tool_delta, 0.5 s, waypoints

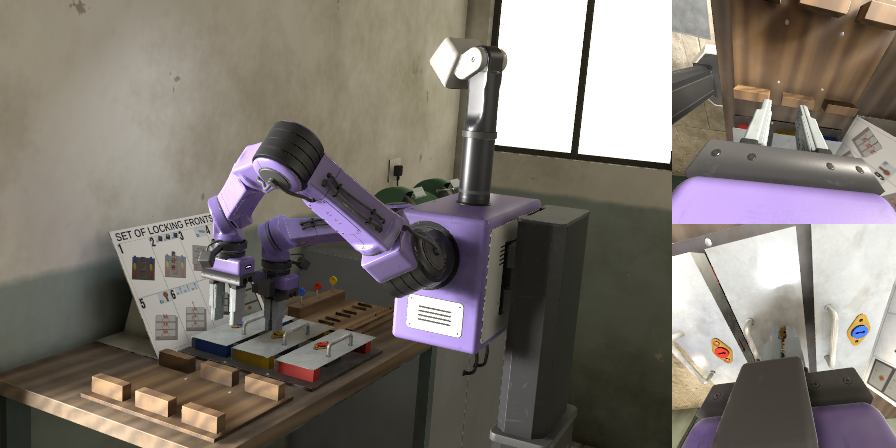R -106 604 1876, 0 100 0, -86 0 51, 8. L -185 509 1627, 0 100 0, -85 0 52, 36. Base. Camera 667, 1 19 98, 100 -6 0

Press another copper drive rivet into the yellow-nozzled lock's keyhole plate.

R500500514499500500492 L500500500500501499500 B500500500
